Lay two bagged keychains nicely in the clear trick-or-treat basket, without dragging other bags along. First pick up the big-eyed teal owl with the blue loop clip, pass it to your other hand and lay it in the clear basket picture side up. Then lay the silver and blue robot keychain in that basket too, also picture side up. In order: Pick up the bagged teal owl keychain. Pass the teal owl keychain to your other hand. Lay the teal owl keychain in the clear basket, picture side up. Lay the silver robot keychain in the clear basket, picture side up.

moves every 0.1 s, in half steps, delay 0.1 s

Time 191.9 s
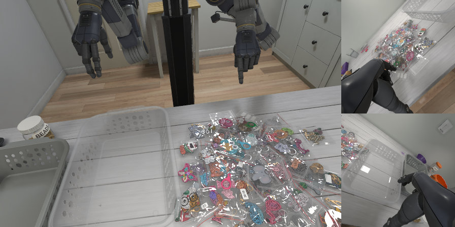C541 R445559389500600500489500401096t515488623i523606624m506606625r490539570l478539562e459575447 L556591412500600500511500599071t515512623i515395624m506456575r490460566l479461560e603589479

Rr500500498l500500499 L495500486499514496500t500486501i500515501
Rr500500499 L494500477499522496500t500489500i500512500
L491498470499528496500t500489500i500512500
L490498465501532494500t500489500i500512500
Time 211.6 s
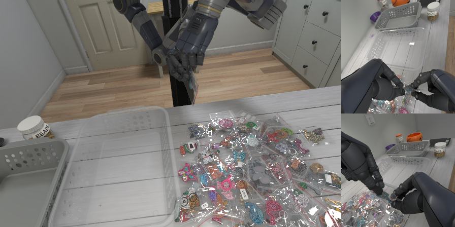C541 R508576387529561427407500463000t515537626i525552626m506553626r490540566l479539560e484597483 L510563380500597524568482571000t513465626i518450625m506456568r490459560l479460554e578547431

Rt500507498m500498499
Rt500512497i498494498m500497498r500500499l500500499
Rt501517495i497492497m500495497r500500497l501500497
Rt501518494i497491497m499494496
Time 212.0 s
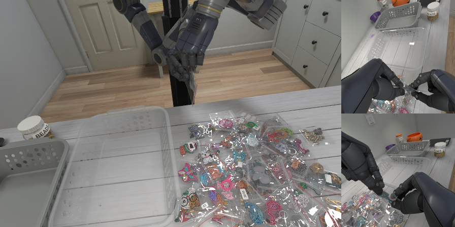C541 R508576387530561427407500463000t515537626i525552626m507552626r490540566l479539559e484597483 L510563379500597524568482571000t513465626i518450625m506456568r490459560l479460554e578547431

Rm499493496r500500497l501501497
Rr500500497
Rr500500497l500500498
Rr500500497l500500498
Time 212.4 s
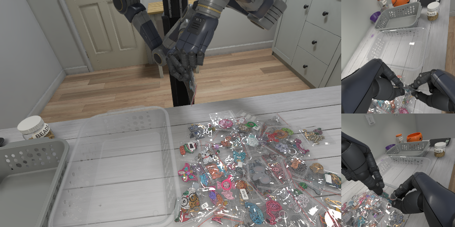C541 R508575387530561427407500463000t515538626i525552626m506553626r490540562l479540556e484597483 L510563380500597524568482571000t513465626i518450625m506456568r490459560l479460554e578547431

Rr500500497l500500498
Rl500501498
Rr500501498l500501498
Rl500501498 Li500506498
Rr499501498 Lt502493498i499500500m500500502r500500502l500500501
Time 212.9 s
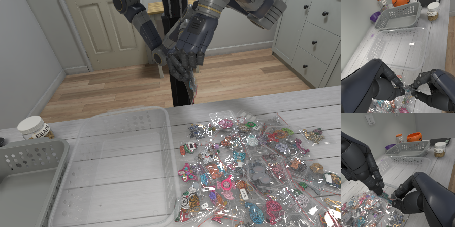C541 R508575387530561427407500463000t515538626i525552626m506553626r491540558l479541553e484597483 L510563380500597524568482571000t513465626i518450625m506456568r490459560l479460554e578547431

Rr499501499l500501499 Lt502504499i498489501m500501505r500501504l500500502
Lt502511498i498483500m500500505r500501505
Rr500502499 Lt502512498i499482499m500500504l500500502
Lt501508499i500489498r500500502
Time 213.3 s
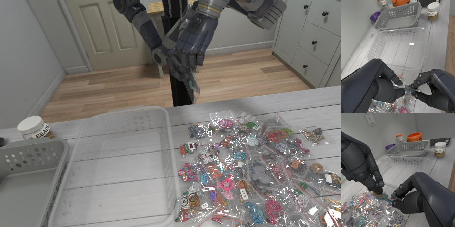C541 R508576387530561427407500463000t515538626i525552626m506553626r490541557l478542551e484597483 L510563379500597524568482571004t514468625i515441627m506457572r490460564l479460556e578547431

Li500495499l500500502
hold
hold
Ll500500501
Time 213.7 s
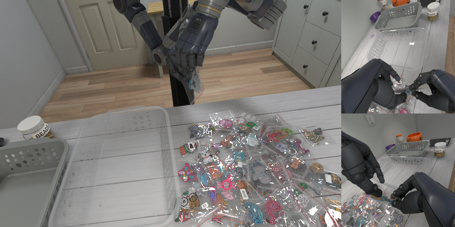C541 R508576387529561427407500463000t515539625i525551626m506553626r490543556l478542551e484597483 L510563379500597524568482571018t515476624i515430625m506456574r490460566l478460558e578547431

hold
L500496503
L500490500
R497498502 L507474495l501501500
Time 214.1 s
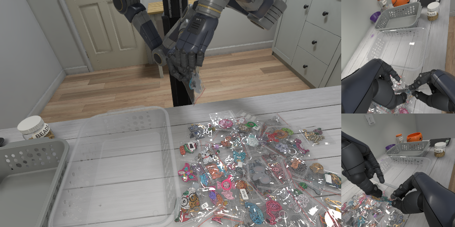C541 R508576387530561427407500463000t515539625i525551626m506553626r490543556l478542551e484597483 L510563379500597524568482571018t515476624i515430625m506456574r490460566l478460559e578547431

R493498500501498502500 L513460494
R482498495503492505500 L526460492
R471496491506486505500 L541470496
R458496485509480509500 L562484498
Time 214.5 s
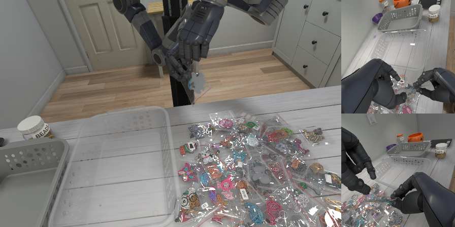C541 R506576387530563428408499460000t515539625i525551626m506553626r490543556l478542551e483597483 L513556378500597524568482571018t515476624i515430625m506456574r490460566l479461559e577543430

R447496481511474512500 L582494501e548502523
R442496477512472514500 L594498502e554502528
R442494477513470515500 L600500503500500500500
R441494478515470514500 L598500504
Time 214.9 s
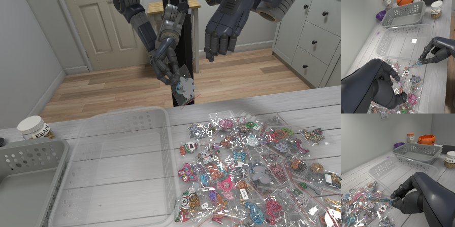C541 R496575383537571440417496444000t515539625i525551626m506553626r490543556l478542551e479598479 L531554377500597524568483571018t515476624i515430625m506456574r490460566l479461559e587542434

R439496477514470512500 L591498504
R441496475512470514500 L573498503
R441496475513470515500 L551498503
R441496475513470515500 L528498502
